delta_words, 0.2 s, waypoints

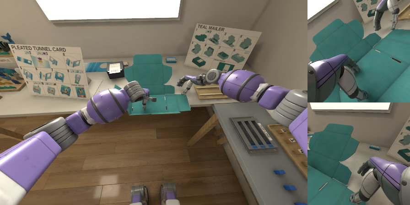R 179 491 478, -46 88 -9, -19 0 98, 65, tips 15 6 124, 21 87 125, 4 87 126, -12 87 122. L -48 510 375, 0 100 -5, -16 -5 -99, 64, tips 15 -7 124, 21 -85 126, 4 -86 125, -12 -87 122. Base. Camera 1329, 0 80 60, 100 0 0

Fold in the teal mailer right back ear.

R left 26 down 7 near 8 tipaway 0 close 1t500500500i500500500m501500499r500500500 L left 1 down 13 near 2 tipnear 2 tipleft 1 open 9t500500500i501490499m500493501r500500500 B500500500
